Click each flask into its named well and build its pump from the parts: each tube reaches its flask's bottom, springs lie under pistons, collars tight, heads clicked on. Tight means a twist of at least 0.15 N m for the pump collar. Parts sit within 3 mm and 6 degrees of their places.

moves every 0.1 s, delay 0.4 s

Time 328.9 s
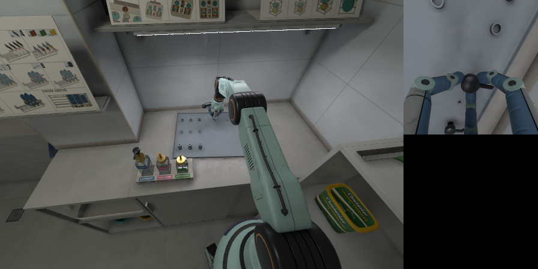C549 R517665433490599514504487599023t500480645i516510645m484510645e532573344

R470475459498455494500
R469477459498456494500
R469477458498455495500
R469478458497455495500
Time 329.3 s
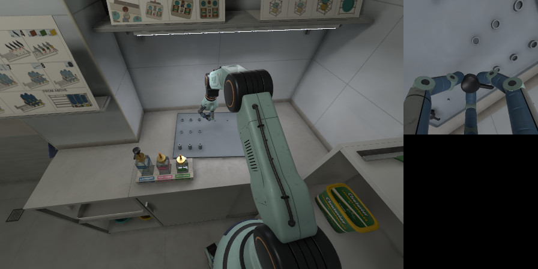C549 R504653416494599510445488583023t500480645i516510645m484510645e525553333

R468479458497455496500
R468479457496454496500
R469480457496455497500
R468481457495455498500
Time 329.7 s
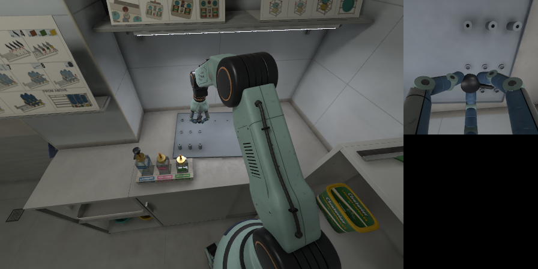C549 R491643398498600505405496531023t500480645i516510645m484510645e519540322

R468482458495456498500
R467483457495456499500
R468484456494456499500
R468486456494457500500
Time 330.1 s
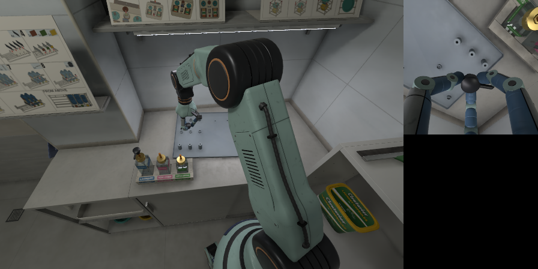C549 R477634379501600500407501464023t500480645i516510645m484510645e514532311

R468489457494461500500
R470493459495471501500
R473498464497481501500
R481504475498490500500
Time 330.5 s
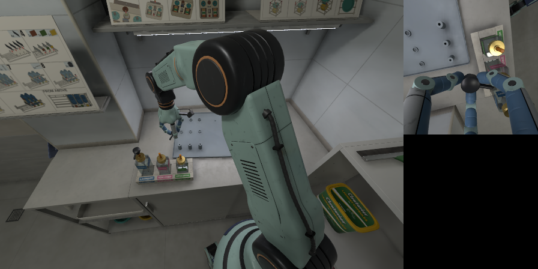C549 R463627359506600495449498414023t500480645i516510645m484510645e509528302

R490508486
R496507495
R499502499499500501500
R500500500
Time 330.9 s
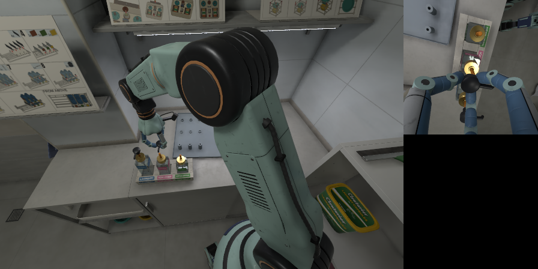C549 R451626344508599492479494402023t500480645i516510645m484510645e504526296

hold
hold
R500502500
R501505500501499500500
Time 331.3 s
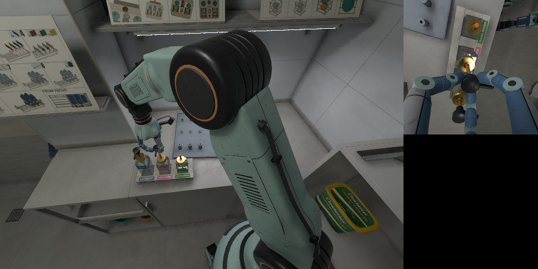C549 R450628343507599491480493402023t500480645i516510645m484510645e503527296

R501506501
R500505501500499500500
R500506500500499500500
R501506500500499500500
R501505500500499500500
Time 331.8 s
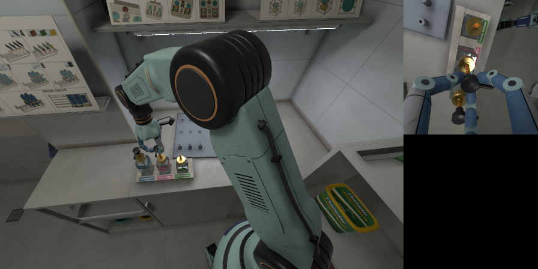C549 R451629343507599492481494402023t500480645i516510645m484510645e503527296

R500505500
R500506500
R500506500
R500506500
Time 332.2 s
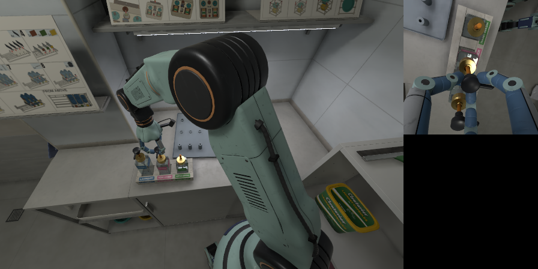C549 R451632343507599492482493402023t500480645i516510645m484510645e502528297

R500506500
R500507500
R500508500
R500508500
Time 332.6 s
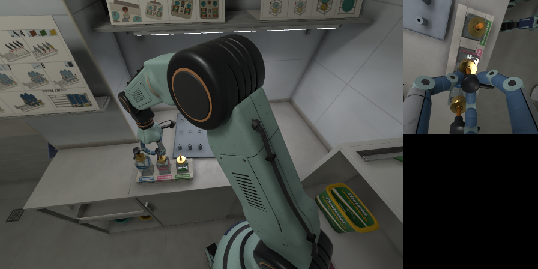C549 R451634343507599492482494402023t500480645i516510645m484510645e502528298

R500509500
R500510500
R500499501
hold
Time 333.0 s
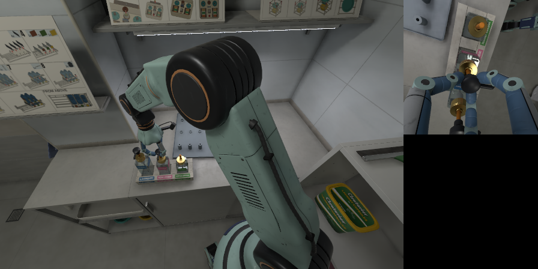C549 R450636343507599492482494402022t500480645i516510645m484510645e501529298

hold
hold
hold
hold
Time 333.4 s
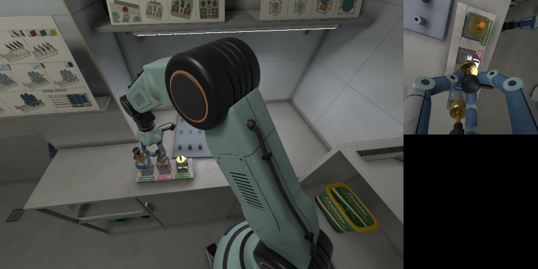C549 R451636343507599492482494402023t500480645i516510645m484510645e501529298

R500497500
R500495500
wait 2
R500499500
R500501500t500522488i471483479m528483481
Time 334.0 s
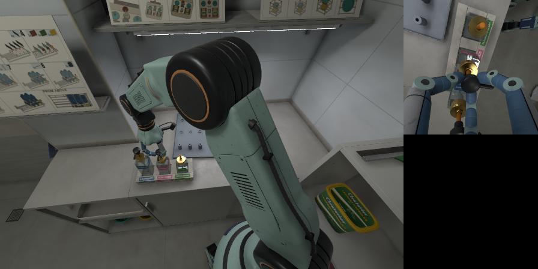C549 R451636343507599492482493402023t500480645i516510645m484510645e502529298

Rt500508497i489493495m510494495
R500501500t500499500i501500500m499500500
R500501500t500497500i502502500m498501500
Rt500497500i503502500m497502500
hold
Ri502501500m498502500
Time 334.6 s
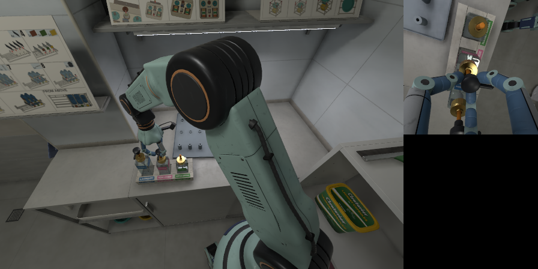C549 R451636343507599492482493402027t500478645i518511646m482511646e501529298

Rt500499500i503501500m497502500
Rt500498501i503501501m497501501
Rt500497501i503501501m497501501
hold
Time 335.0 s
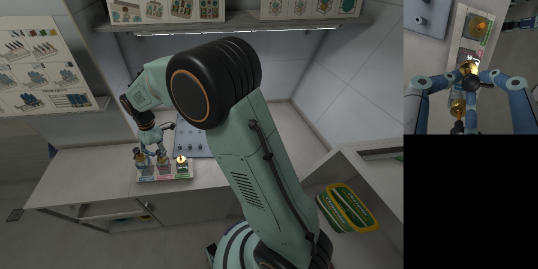C549 R451636343507599492482494402032t500475645i521513646m480513646e501529298

hold
R500492500t500496500i503502500m496502500
R501484501i503502500
R507483505
R515487512500502499500
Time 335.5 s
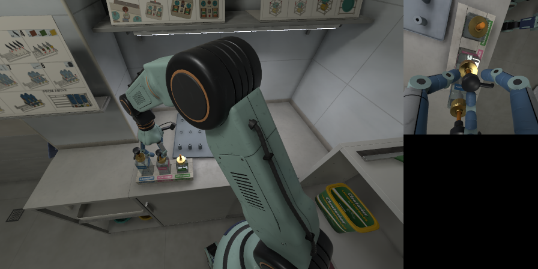C549 R451636343508599492482493402039t500472646i524514647m476514647e501529298

R525493522501508499500
R535498531503516499500
R543502538505526499500
R546505541506534499500
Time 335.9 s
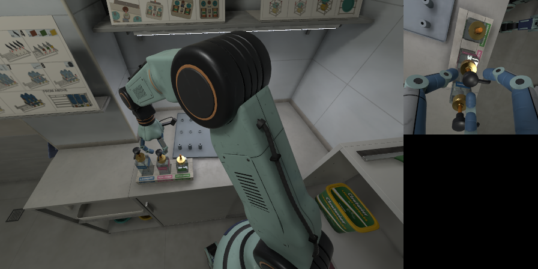C549 R454629346508599492481494402046t500469646i526515647m473516647e505527297

R548508542506539499500
R548510541506540499500
R547511541506540499500
R547512541506540499500
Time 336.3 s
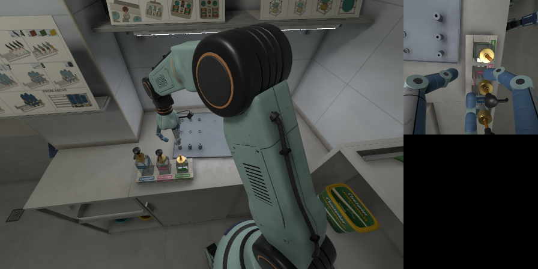C549 R472630361506600495447499415046t500469646i526516647m473516647e512526302

R547513541507540500500
R547514541507540501500
R546514541506540502500
R546515540506539502500
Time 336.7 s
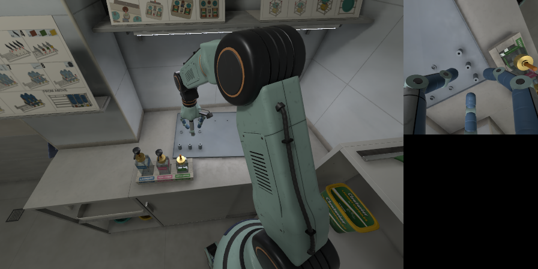C549 R493635379505600500408505462046t500469646i526516647m473516647e520529310

R547516541506540502500
R546517541505540503500
R546518541506540504500
R545519540506539504500
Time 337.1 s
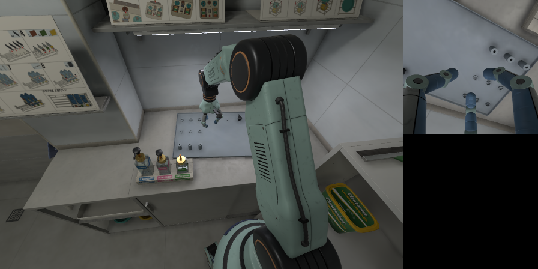C549 R516642400504600506404502529046t500469646i526516647m473516647e528535320

R545520540505540505500
R545521540505539505500
R545522540505537505500
R543524539505534505500
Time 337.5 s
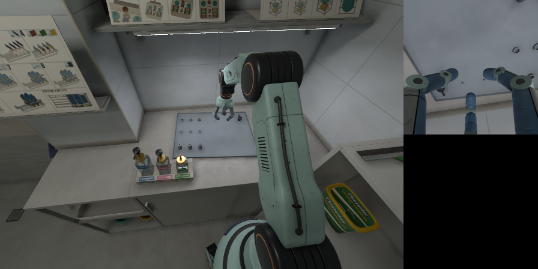C549 R535648415503599511433494574046t500469646i526516647m473516647e537547331

R538526535504525504500
R531525530503515503500
R520522520502507501500
R511518511502503500500
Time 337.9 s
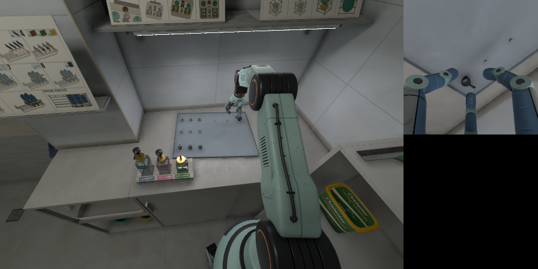C549 R555658432502599515484486598046t500469646i526516647m473516647e547566342

R504510505
hold
hold
hold
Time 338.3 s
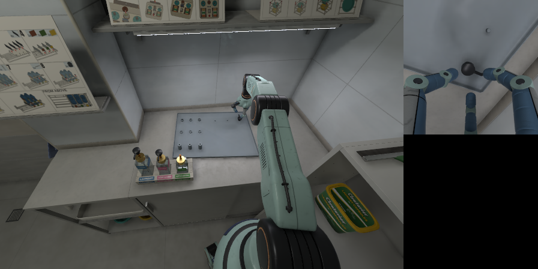C549 R565668441502599517500483599046t500469646i526516647m473516647e553585347

hold
R499507500500499500500
R499514499499499500500
R499518499
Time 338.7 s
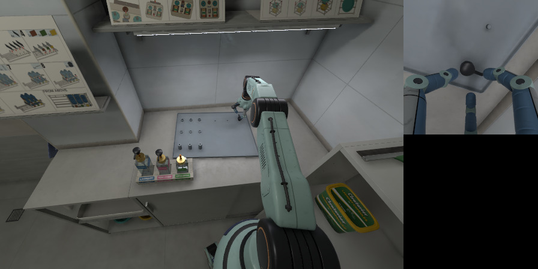C549 R565668442502598518500482598046t500469646i526516647m473516647e554586347

R500517499
R500515499
R500510500
R500506500
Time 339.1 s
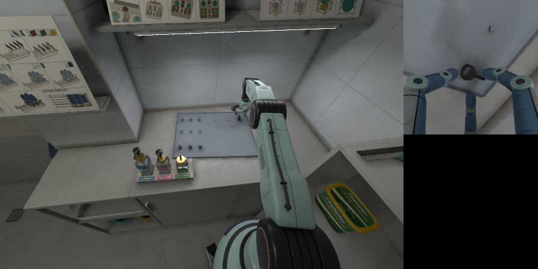C549 R565674441502599517499483599046t500469646i526516647m473516647e553589347

hold
R500500500
Rt500504500i495497500m504497500
hold
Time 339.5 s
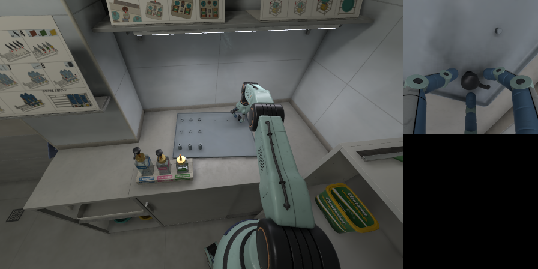C549 R565678441502599517499483599046t500469646i526516647m473516647e554592348

Rt500504500i495497500m504497500
Rt500504501i495497500m505498500
Rt500504501i495497500m505498500
Rt500505500i495497500m505498500
Rt500506500i495497500m505497500
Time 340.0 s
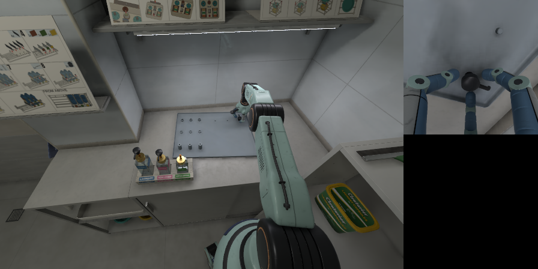C549 R565678441502599517499483599037t500473646i522513647m477513647e554592348

Rt500501500i499499500m502498500
Rt500513494i484490491m515491492
Rt500525486i470482478m529483479
Rt500533479i462478466m538478467
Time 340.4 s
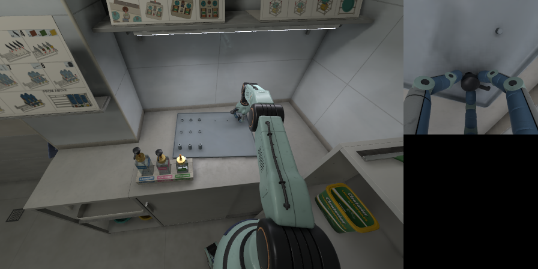C549 R565678441502599517499483599027t500478647i517510647m481511647e554592348

Rm537478469
Ri463479468m536478470
hold
hold
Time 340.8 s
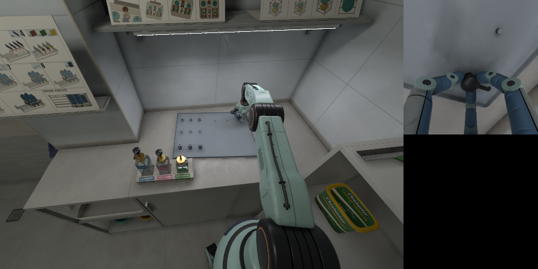C549 R565678441502599517499483599023t500480646i516509646m484511646e554592348

R500490500500499500500
R498480499
R492475492500497500500
R484474483499492499500
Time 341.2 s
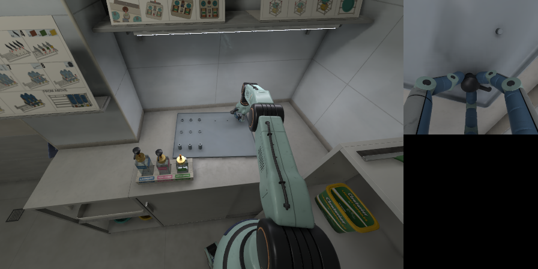C549 R565678441502599517499483599022t500480646i516509646m484511646e554592348

R475471473498482497500
R468471465496471496500
R464473461495463495500
R463475460495458495500
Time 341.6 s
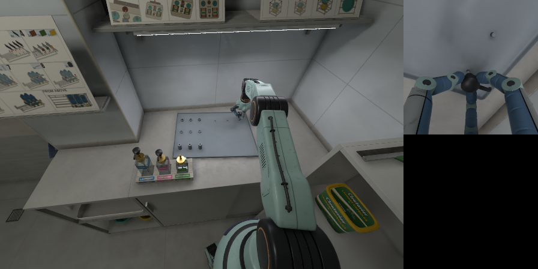C549 R560667436501599517489483598022t500480646i516509646m484511646e551578345

R462476459495455496500
R462478459494455496500
R461479459494455497500
R461479459494455498500
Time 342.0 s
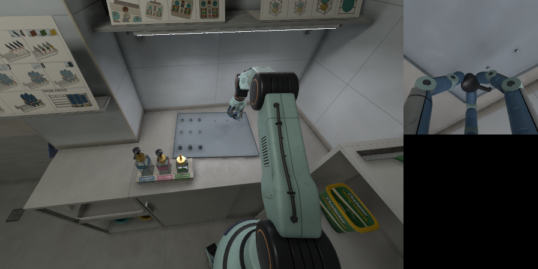C549 R546656421501599513443490581022t500480646i516509646m484511646e543554336

R461480459495455498500i463480468m535477469
R461482459495455499500
R460483458495455500500
R460483458495455501500
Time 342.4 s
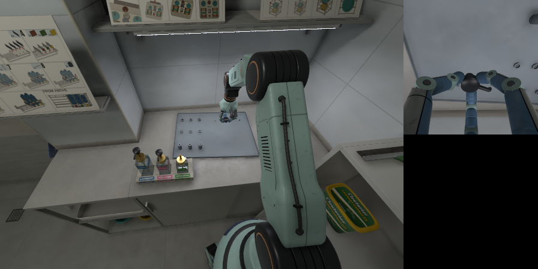C549 R527646401500600505402499519022t500480646i516509646m484511646e535539325

R460483458495454501500
R460484458495454502500
R459485457495454503500
R460487457495456503500
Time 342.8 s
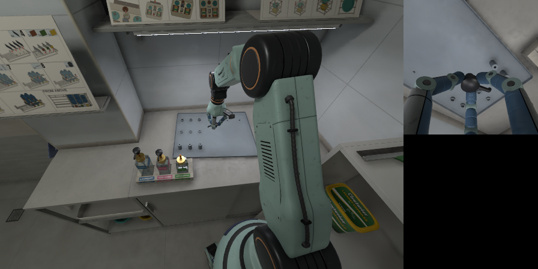C549 R509638383500600500412499453022t500480646i515510646m483511646e528529314

R459489457495457504500
R459491457495460505500
R462495461497470504500
R467500465498480503500
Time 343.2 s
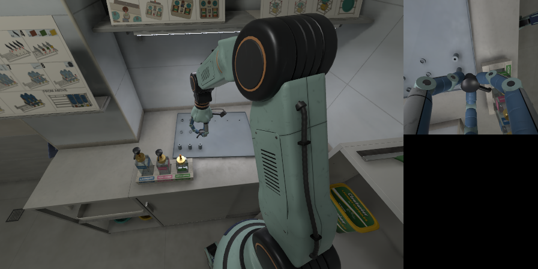C549 R494633366499600494454494411022t500480646i515510646m483511646e523523303

R476506475498490502500
R487510486499497501500
R494507495
R498502499499500500500
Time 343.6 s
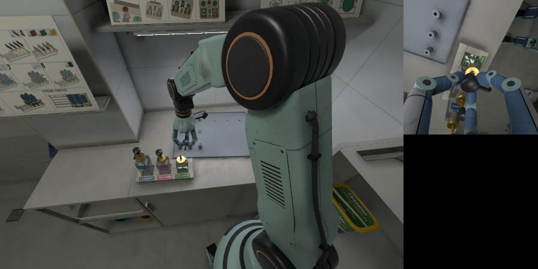C549 R477631349499599489500489401022t500480646i515510646m483511646e518520296

hold
hold
R501500500
R501503500
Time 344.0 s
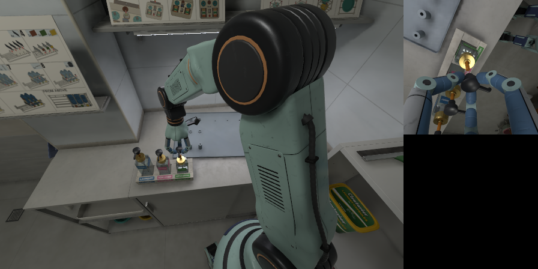C549 R473633345499599488503488401022t500480646i515510646m483511646e516521295

R500505500
R500505501501499501500
R500505501
R500506500
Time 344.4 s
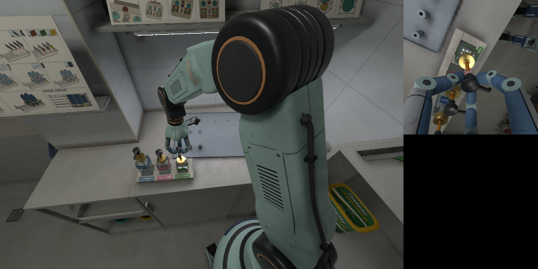C549 R474634345498599488503488401022t500480646i515510646m483511646e516521296

R500506500
R500505500
R500505500501499500500
R500506500
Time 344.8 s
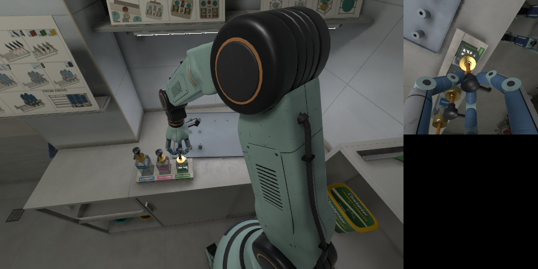C549 R473636345498599489504489401022t500480646i515510646m483511646e516521297

R500506500
R500506501
R500506501
R500506500
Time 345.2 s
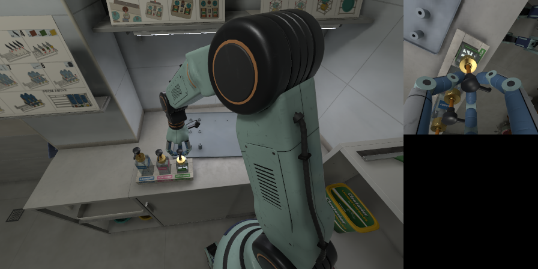C549 R473639345498599490505490401022t500480646i515510646m483511646e515522297

R500506500
R500507500
R500508500
R501510499t500530481i464479470
